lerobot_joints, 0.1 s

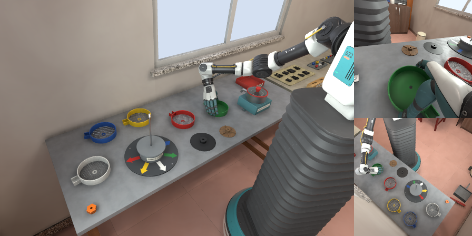R joints 23 38 51 72 -106 -83, 327 -432 22, -40 14 -91, 32 95 1, 96, tips 16 -22 117, 21 119 115, 4 117 120, -13 114 117, -28 109 99. Torso joints 435. Base. Camera 738 582 790, -13 -77 -63, -99 14 3
{"j1.pos": 23.3, "j2.pos": 38.0, "j3.pos": 51.3, "j4.pos": 71.8, "j5.pos": -105.5, "j6.pos": -83.2, "grip.pos": 100, "thumb_x.pos": 16.0, "thumb_y.pos": -21.6, "thumb_z.pos": 117.4, "index_x.pos": 21.0, "index_y.pos": 119.4, "index_z.pos": 114.8, "middle_x.pos": 3.7, "middle_y.pos": 117.2, "middle_z.pos": 120.0, "ring_x.pos": -12.6, "ring_y.pos": 114.3, "ring_z.pos": 117.5, "little_x.pos": -28.3, "little_y.pos": 109.1, "little_z.pos": 98.9, "t1.pos": 435.3, "forward.pos": 0.0, "left.pos": 0.0, "turn_left.pos": 0.0}

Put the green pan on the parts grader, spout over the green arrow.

{"j1.pos": 18.1, "j2.pos": 42.6, "j3.pos": 63.6, "j4.pos": 79.6, "j5.pos": -106.1, "j6.pos": -74.0, "grip.pos": 100, "thumb_x.pos": 14.8, "thumb_y.pos": -11.1, "thumb_z.pos": 121.0, "index_x.pos": 20.7, "index_y.pos": 114.1, "index_z.pos": 116.9, "middle_x.pos": 3.9, "middle_y.pos": 106.7, "middle_z.pos": 122.7, "ring_x.pos": -12.6, "ring_y.pos": 111.7, "ring_z.pos": 118.5, "little_x.pos": -28.0, "little_y.pos": 109.8, "little_z.pos": 98.5, "t1.pos": 435.3, "forward.pos": 0.0, "left.pos": 0.0, "turn_left.pos": 0.0}
